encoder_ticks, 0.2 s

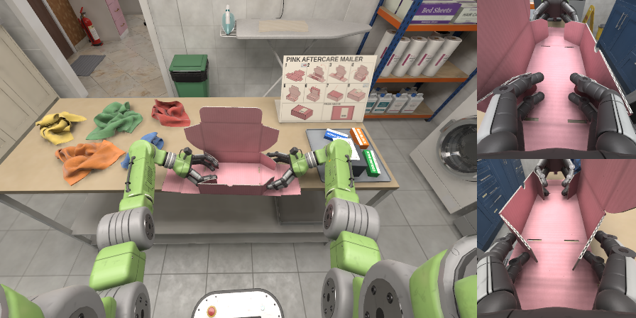R joints 21 10 56 14 104 -127 28, 551 -149 850, 3 88 -47, 100 -3 0, 123, tips 18 -71 146, 18 68 147, -18 53 146, -18 -56 146. L joints 11 11 53 19 103 -124 30, 557 72 858, -5 -88 -47, -100 6 0, 40, tips 19 28 147, 18 -28 146, -18 -28 147, -18 29 147. Torso joints 665. Base. Head -3 52. Camera 107 -4 1506, 62 -4 -78, -6 -100 0
2282,2166,2686,2212,3235,599,2368,123,18,-71,146,18,68,147,-18,53,146,-18,-56,146,2173,2172,2657,2268,3222,640,2394,40,19,28,147,18,-28,146,-18,-28,147,-18,29,147,665,0,0,2048,2011,2635

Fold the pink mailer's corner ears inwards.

2281,2170,2676,2212,3229,600,2362,119,18,-69,147,18,66,147,-18,52,147,-18,-54,147,2173,2184,2633,2266,3214,651,2376,41,19,29,146,18,-29,147,-18,-28,147,-18,29,147,665,0,0,2048,2011,2635
